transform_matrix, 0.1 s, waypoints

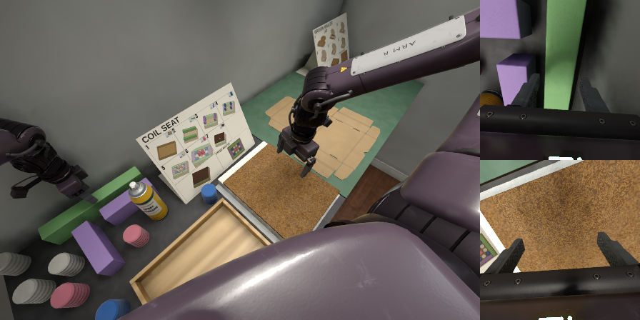R 384 -350 174, 0 0 -100, -99 -13 0, 110. L 600 313 108, 0 0 -100, 93 37 0, 60. Base. Head -25 54. Camera 123 -32 691, 53 -25 -81, -43 -90 0
right matrix: 0.128 -0.992 -0.004 0.384 -0.992 -0.128 0.002 -0.350 -0.003 0.004 -1.000 0.174; gripper: 0.110
left matrix: -0.365 0.931 -0.003 0.600 0.931 0.365 -0.004 0.313 -0.002 -0.005 -1.000 0.108; gripper: 0.060
base: 0.000 0.000 0.000
head: -0.442 0.936

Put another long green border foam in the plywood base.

right matrix: 0.128 -0.992 -0.005 0.384 -0.992 -0.128 0.003 -0.351 -0.003 0.004 -1.000 0.174
left matrix: -0.357 0.934 0.000 0.600 0.934 0.357 -0.003 0.313 -0.002 -0.001 -1.000 0.064
base: 0.001 0.000 -0.001
